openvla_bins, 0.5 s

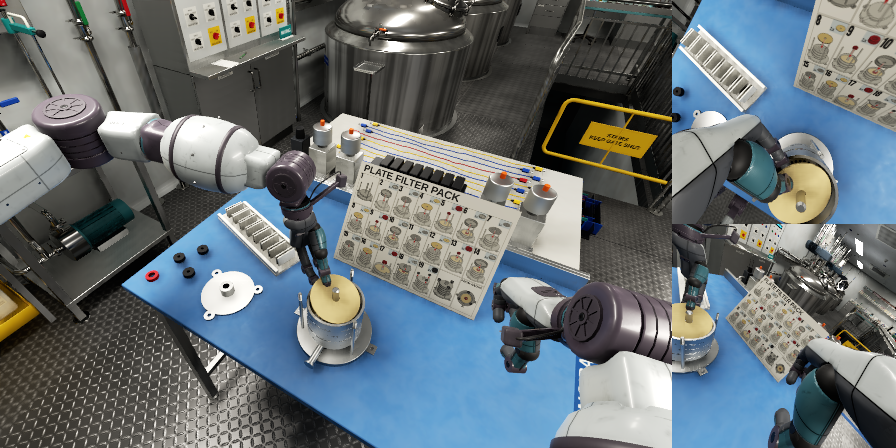R 282 191 570, -1 74 67, 14 -67 73, 26, tips 24 26 134, 25 90 136, 9 54 93. L -28 124 771, 36 93 -2, 35 -16 -93, 0, tips 21 -47 153, 30 -68 155, 6 -65 155. Base. Camera 773, 2 -73 -68

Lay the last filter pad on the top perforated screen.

128 128 128 128 128 128 57 128 128 128 128 128 128 128 128 128 128 128 129 136 125 131 0 128 128 128 128 128 128 128 128 128 128 128 128
